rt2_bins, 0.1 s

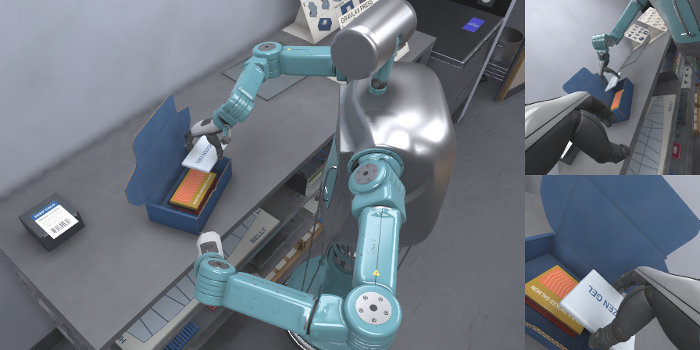R 511 -40 124, 0 0 -100, 97 -25 0, 85, tips 15 -2 124, 21 97 125, 4 98 126. L 408 352 164, 11 -23 -97, -35 90 -25, 45, tips 15 -16 125, 21 -77 125, 5 -77 125. Base. Camera 243 881 1040, 7 -68 -73, -99 -12 2

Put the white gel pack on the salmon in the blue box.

0 133 143 125 128 128 129 69 128 128 128 128 128 128 128 128 128 128 128 128 128 128 128 135 128 128 128 128 128 128 128 128 128 128 128 128
